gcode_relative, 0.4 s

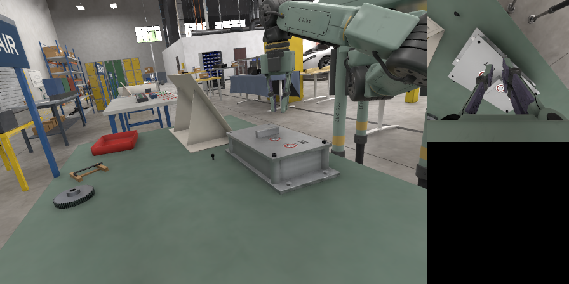R 474 -162 1005, 0 -1 -100, -36 93 -1, 19. Base. Camera 1068 248 1139, -60 -74 -30, -75 65 -12

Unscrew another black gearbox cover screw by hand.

G91 G1 X39.7 Y90.4 Z0.0 A-0.1 B0.0 C-37.8 S18.5
